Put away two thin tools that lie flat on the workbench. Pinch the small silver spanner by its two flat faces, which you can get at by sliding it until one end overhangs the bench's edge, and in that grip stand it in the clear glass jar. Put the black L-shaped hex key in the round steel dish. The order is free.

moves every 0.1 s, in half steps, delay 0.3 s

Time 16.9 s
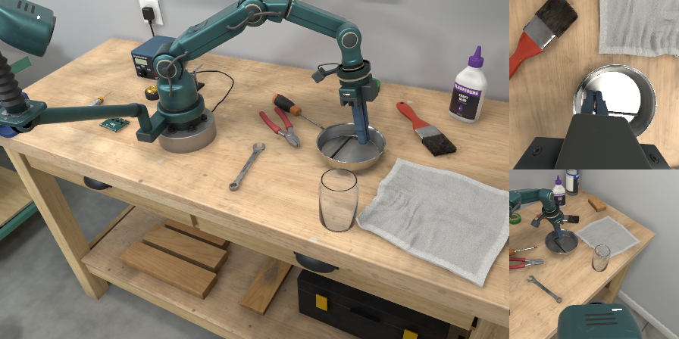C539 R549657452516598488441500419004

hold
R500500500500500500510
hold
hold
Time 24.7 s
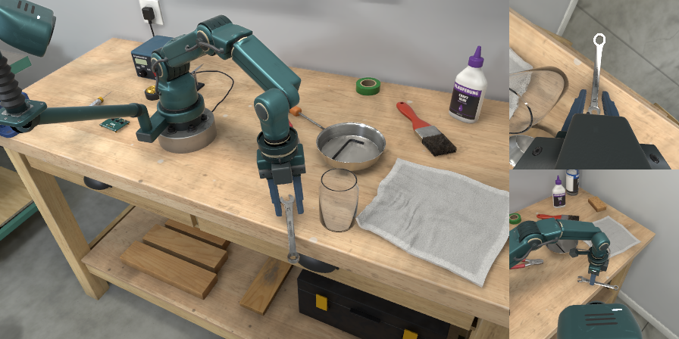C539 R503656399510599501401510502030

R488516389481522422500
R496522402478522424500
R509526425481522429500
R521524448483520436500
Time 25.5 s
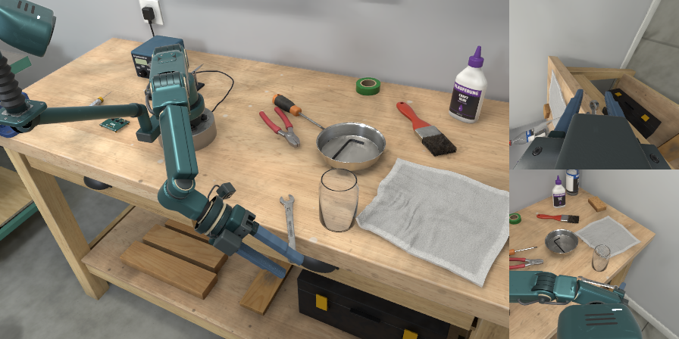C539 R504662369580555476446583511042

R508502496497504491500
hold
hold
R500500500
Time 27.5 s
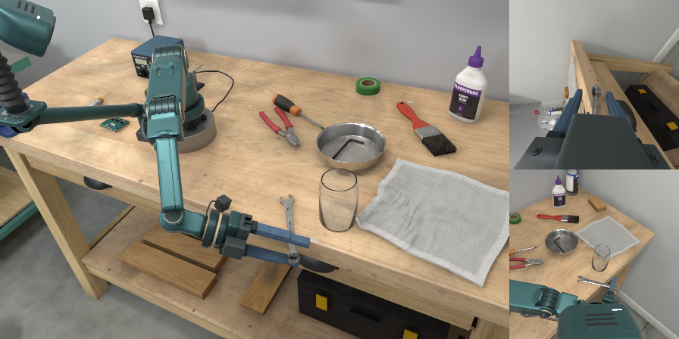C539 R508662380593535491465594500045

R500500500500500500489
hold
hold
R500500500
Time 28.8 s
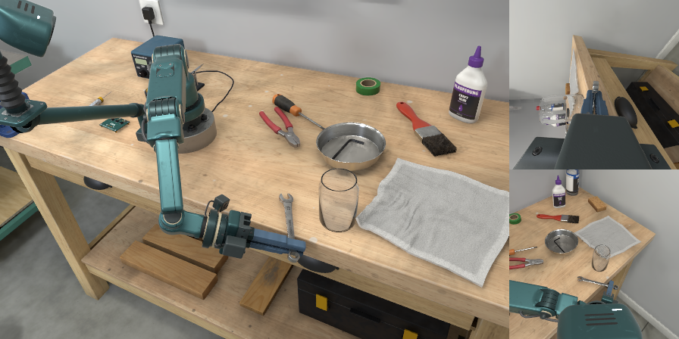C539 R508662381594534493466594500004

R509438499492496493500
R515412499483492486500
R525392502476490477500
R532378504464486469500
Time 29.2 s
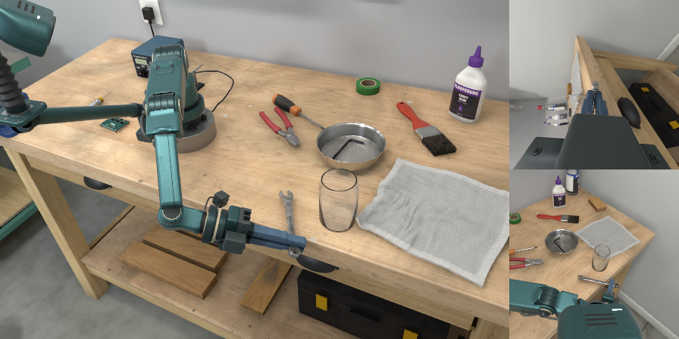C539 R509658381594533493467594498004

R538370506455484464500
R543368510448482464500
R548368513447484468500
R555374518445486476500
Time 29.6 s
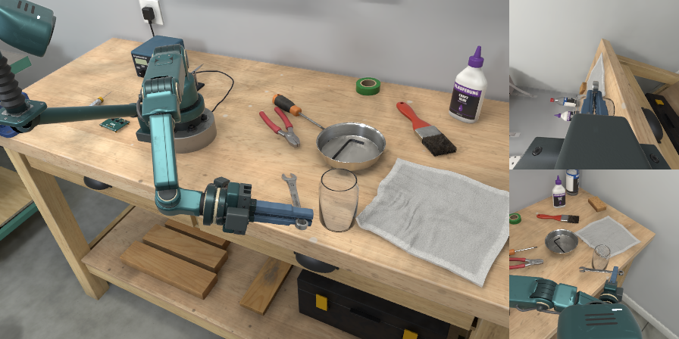C539 R513639381598519495480596480004

R560382522444490484500
R563398525439492495500
R563414525436494504500
R558434523434496510500
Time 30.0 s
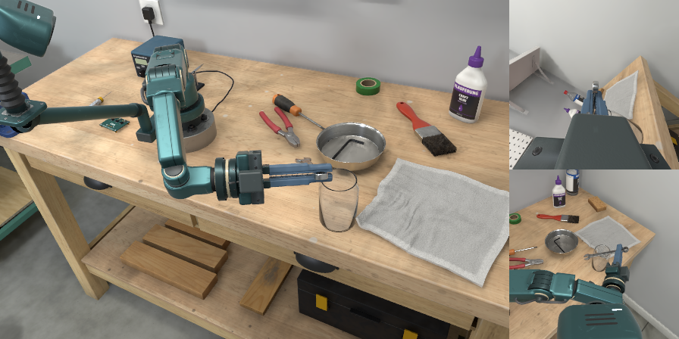C539 R522616384600501502500586449004

R549450518435498513500
R538466512441498513500
R531476508448500513500
R523488505457500509500
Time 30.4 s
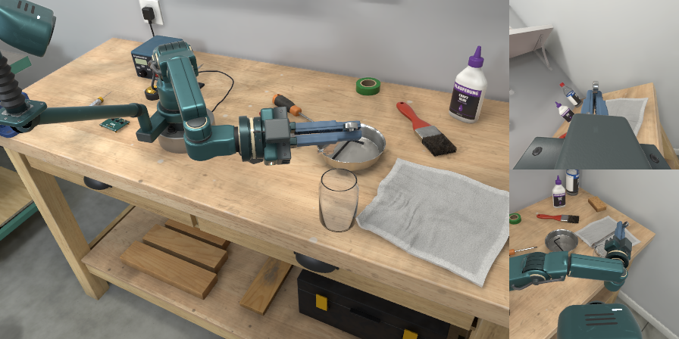C539 R533601388600505504500559419004

R518494504467500506500
R510504501477500505500
R506508502486500504500
R502508501
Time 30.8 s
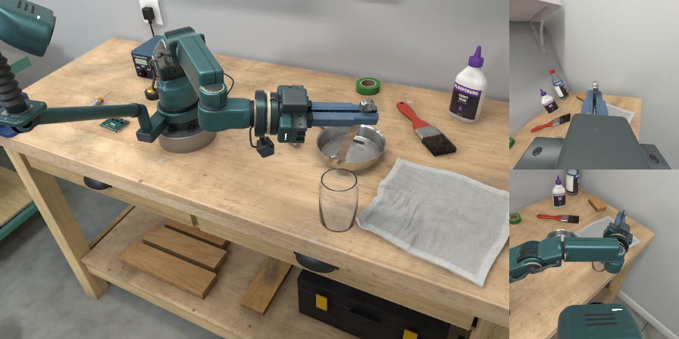C539 R539597390599513502498531405004

hold
hold
hold
R500506500
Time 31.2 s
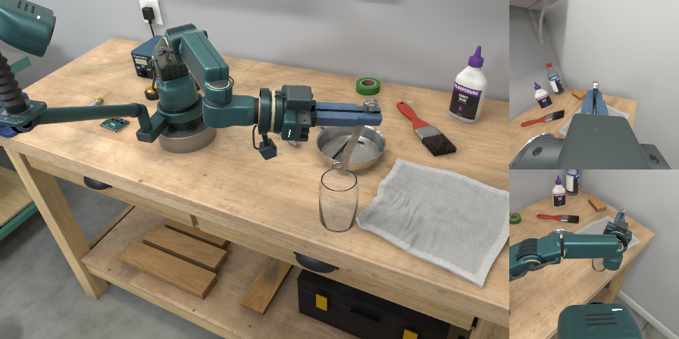C539 R540598390599515501497523403004

R497516501
R497530503
R495544503
R494560504
R494574504
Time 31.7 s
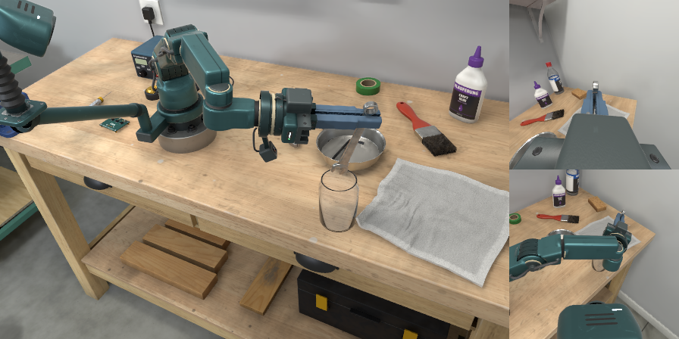C539 R540600390599515501497523403004

R494580506
R496580507
R496572507
R496562505
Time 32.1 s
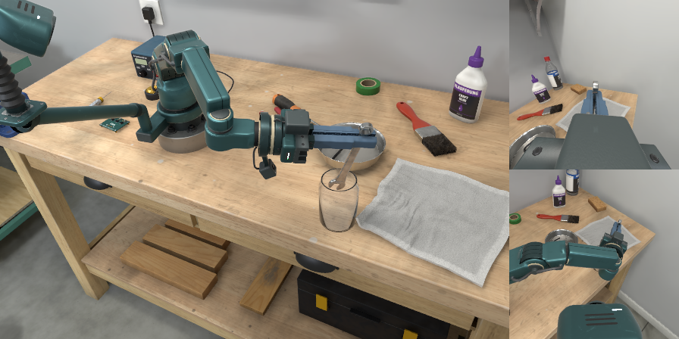C539 R539611391599515501497523403004

R495544503
R497530501
hold
hold
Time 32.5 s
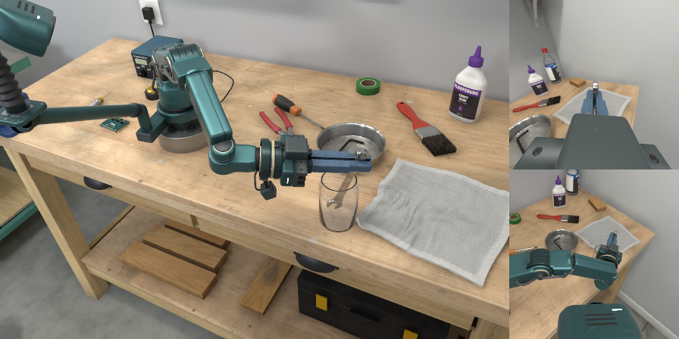C539 R538624392599515501497523403004

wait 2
R500502500
R499506502
R497510501
R497510501
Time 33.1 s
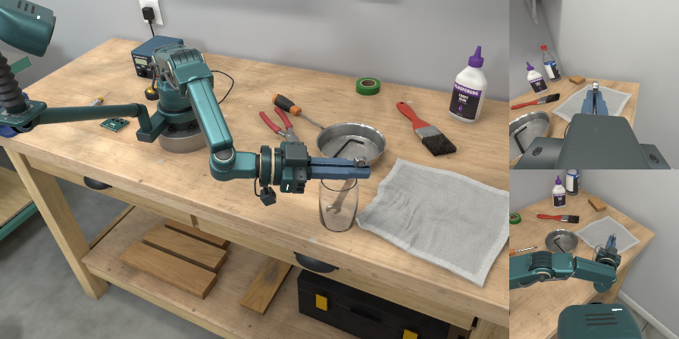C539 R538626392599515501497523403004

R498510499
R500510500
R500500500
hold
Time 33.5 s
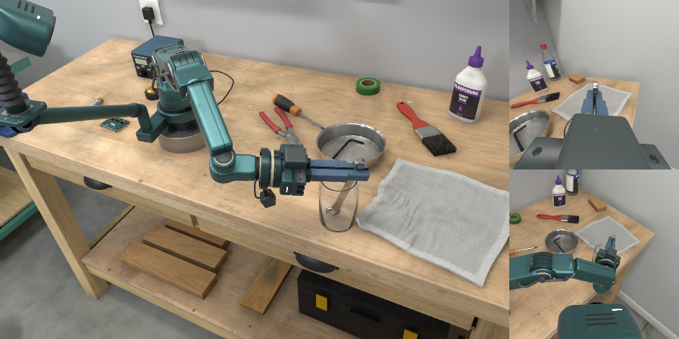C539 R537628392599515501497523403004

hold
hold
hold
hold
R500500500500500500530
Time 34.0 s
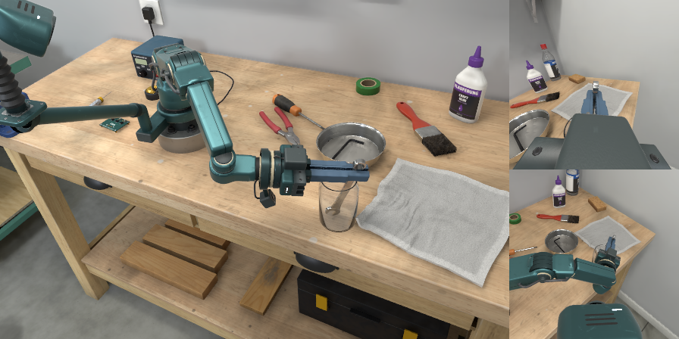C539 R537628392599515501497523403004

hold
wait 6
R500500500500500500518
R500498500
R498496499500500500516
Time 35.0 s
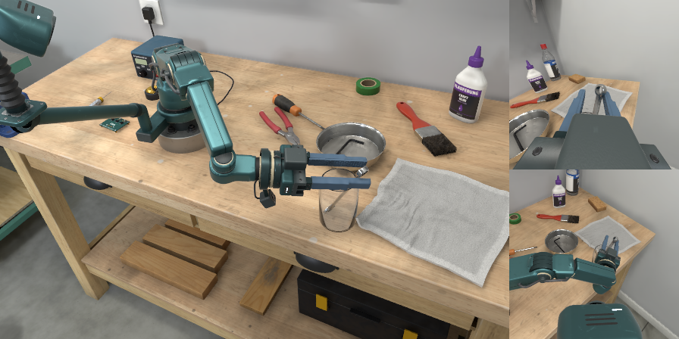C539 R537628392599515501497523403034

R490492499
R477484499
R463472498
R451462497
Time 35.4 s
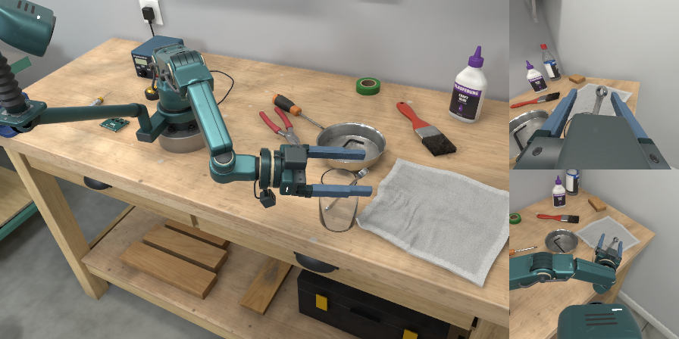C539 R537628392599515501497523403068

R444458497
R442456496
R450462499
R461470498
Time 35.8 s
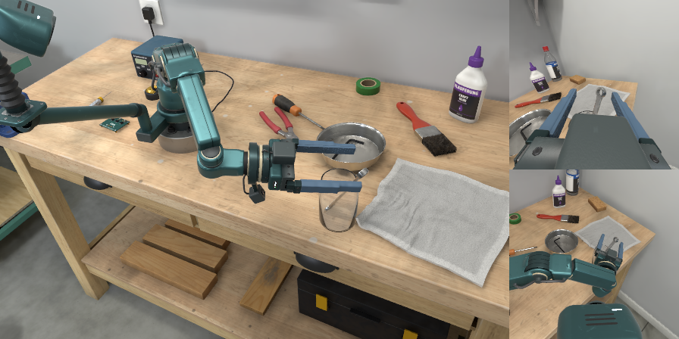C539 R532623392599516501497523403068

R475482500
R487490500
hold
hold
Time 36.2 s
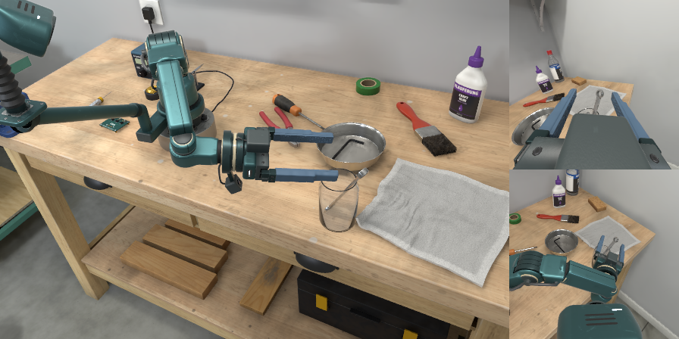C539 R522616391599516501497523403068

hold
hold
hold
hold
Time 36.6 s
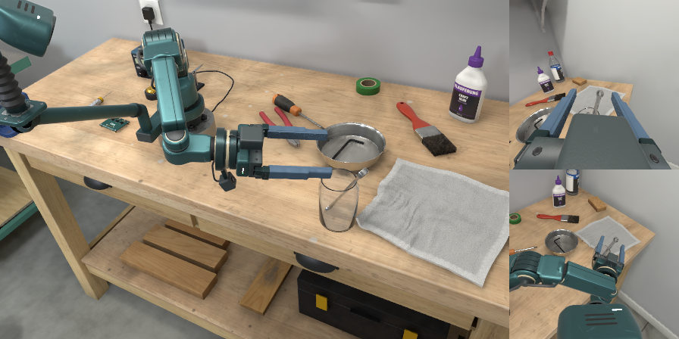C539 R521615391599516501497523403068

hold
hold
hold
hold
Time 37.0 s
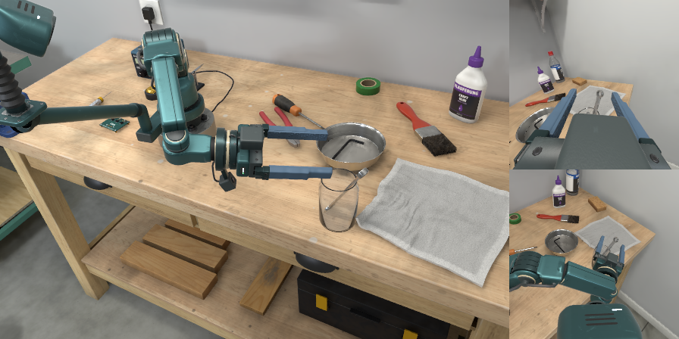C539 R521615391599515501497523403068

hold
hold
hold
hold
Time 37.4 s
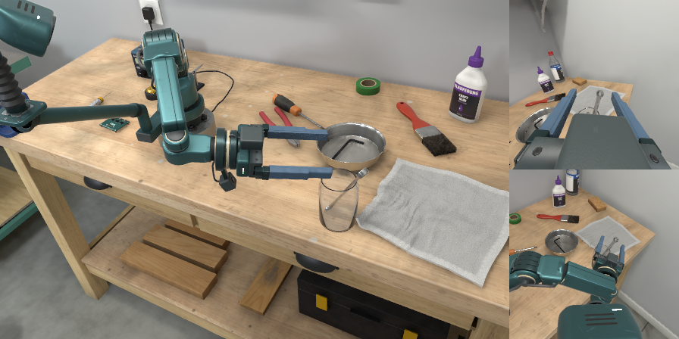C539 R521615391599515501497523403068

done
